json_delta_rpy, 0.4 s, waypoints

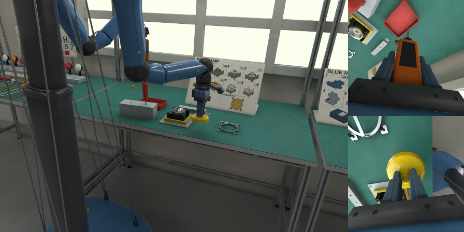R 376 -394 93, 0 2 -100, -99 -13 -1, 21. L 529 23 322, 20 -19 -96, 71 70 1, 46. Base. Camera -693 -817 567, 81 43 -40, 48 -88 3

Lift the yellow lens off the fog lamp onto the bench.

{"right": {"position": {"x": -9.4, "y": -22.2, "z": -52.5}, "rotation": {"roll": -0.4, "pitch": 0.1, "yaw": 0.0}, "grip": 0.00}, "left": {"position": {"x": -0.4, "y": 0.0, "z": 1.1}, "grip": 0.39}}
